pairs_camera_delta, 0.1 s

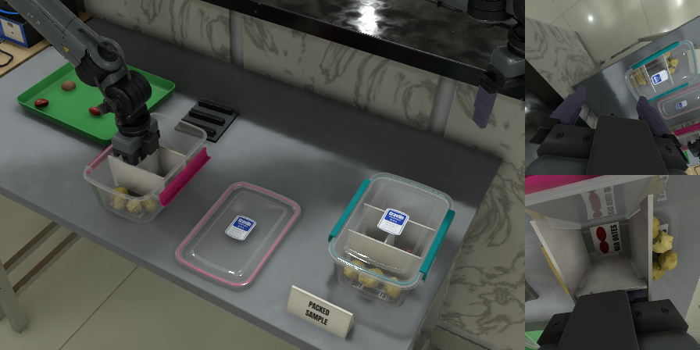R -257 -5 1397, 0 73 68, -49 60 -64, 38. L 413 -107 1107, -1 73 69, -94 23 -25, 94. Base. Camera 1778, 1 -73 -69

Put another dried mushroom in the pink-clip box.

R: position x=+0 y=-5 z=-6 rotation rx=+0.0 ry=+0.0 rz=-0.1 | L: position x=+0 y=+0 z=+0 | base forward=+0 left=+0 turn_left=+0.0
